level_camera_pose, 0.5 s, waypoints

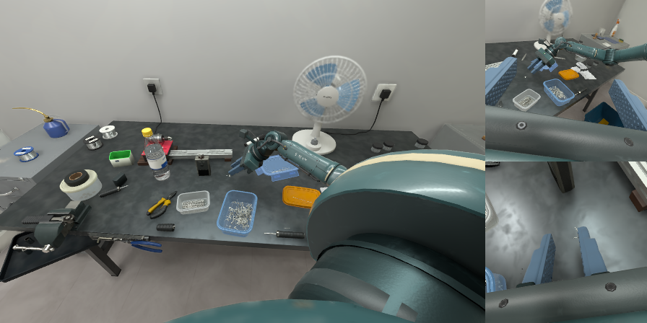R -35 504 559, -69 71 14, 20 0 98, 28. L -363 190 187, 80 7 59, 60 -7 -80, 110. Camera 561, 0 64 77, 100 0 0
R491626390431571514520500598028 L409547297580507559560493420110

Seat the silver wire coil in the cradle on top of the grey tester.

R488630394431571514520500598028
